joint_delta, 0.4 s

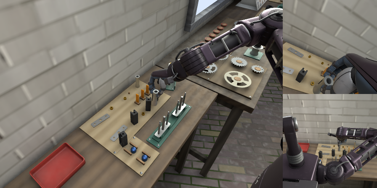R joints 116 53 -119 124 59 -65 98, 496 -160 1042, 5 17 -98, 97 -25 1, 14, tips 13 25 105, 20 51 105, 5 52 106, -9 35 47, -18 35 43. Torso joints 686. Base. Camera 223 276 1536, 44 -56 -70, -79 -62 1

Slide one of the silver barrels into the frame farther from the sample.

R502563504621485536425486t500511497i499496498m500493497r500500500l500500500 B500500500
